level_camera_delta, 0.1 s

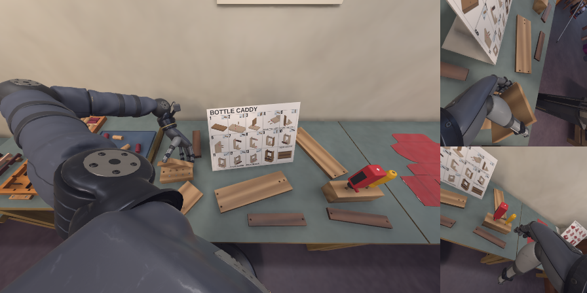R 547 331 13, 0 100 0, 20 0 98, 96, tips 15 -12 123, 21 106 124, 4 106 125, -13 107 122, -28 104 102. L -158 481 313, -7 39 -92, -71 -66 -23, 94, tips 15 11 123, 21 -97 125, 4 -98 125, -12 -99 122, -27 -87 110. Base. Head 40 51. Camera 647, 0 77 63, 100 0 0

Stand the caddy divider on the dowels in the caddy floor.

R500500500t500500500 L498499476488509489485t500458503i499525501m500517499r500504501l499497499 B500500500 E499500
